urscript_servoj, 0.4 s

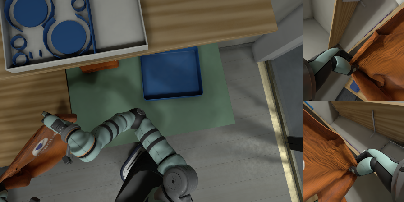R joints 60 26 -13 118 55 -124 82, 541 -140 520, 57 8 -82, 82 -5 57, 0, tips 12 38 103, 19 42 104, 7 46 106. L joints 96 66 -70 120 65 -90 114, 541 137 521, 57 -7 -82, -82 -5 -57, 0, tips 16 -38 102, 19 -49 106, 7 -43 104. Torso joints 361. Base. Camera 244 -334 1244, 7 -9 -99, -80 -60 0
servoj([1.0418, 0.4551, -0.2269, 2.0605, 0.9516, -2.1599, 1.4285]) # right
rq_move(255) # right
set_thumb([0.012, 0.038, 0.103]) # right
set_index([0.019, 0.042, 0.104]) # right
set_middle([0.007, 0.046, 0.106]) # right
servoj([1.6751, 1.1596, -1.2138, 2.0917, 1.1387, -1.5666, 1.9919]) # left
rq_move(255) # left
set_thumb([0.016, -0.038, 0.102]) # left
set_index([0.019, -0.049, 0.106]) # left
set_middle([0.007, -0.043, 0.104]) # left
set_torso([0.361])
set_base([0.000, 0.000, 0.0000])

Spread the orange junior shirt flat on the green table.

servoj([1.0413, 0.4555, -0.2256, 2.0623, 0.9531, -2.1601, 1.4278]) # right
set_thumb([0.017, 0.067, 0.084]) # right
set_index([0.015, 0.022, 0.092]) # right
set_middle([0.004, 0.033, 0.099]) # right
servoj([1.6755, 1.1610, -1.2135, 2.0929, 1.1398, -1.5679, 1.9928]) # left
set_thumb([0.018, -0.065, 0.085]) # left
set_index([0.016, -0.024, 0.092]) # left
set_middle([0.005, -0.035, 0.099]) # left
set_base([0.002, -0.005, 0.0283])
